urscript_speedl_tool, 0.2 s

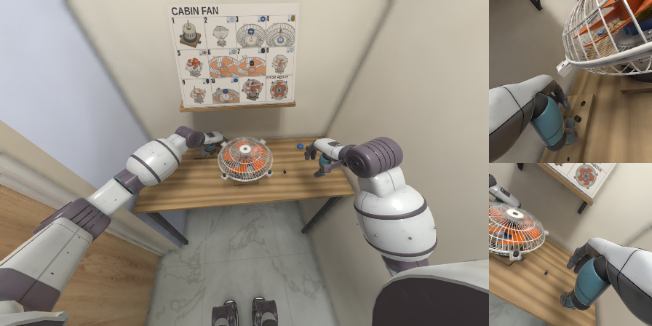R 273 503 395, 0 99 12, -10 -12 99, 58, tips 22 19 153, 34 97 155, 9 97 155. L -155 685 652, -2 97 24, -70 16 -69, 11, tips 24 -36 133, 26 -81 136, 9 -54 93. Base. Head -5 51. Camera 732, 0 78 63, 100 0 0

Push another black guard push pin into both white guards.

speedl(in_tool([0.000, 0.000, 0.000, 0.00, 0.00, 0.00]), a=5) # right
rq_move(131) # right
set_thumb([0.000, 0.000, 0.000]) # right
set_index([0.000, 0.000, 0.000]) # right
set_middle([0.000, 0.000, 0.000]) # right
speedl(in_tool([0.013, -0.002, 0.070, -0.04, 0.02, -0.04]), a=5) # left
rq_move(232) # left
set_thumb([0.000, 0.000, 0.000]) # left
set_index([0.000, 0.000, 0.000]) # left
set_middle([0.000, 0.000, 0.000]) # left
set_base([0.000, 0.000, 0.00])
set_head([0.00, 0.00])
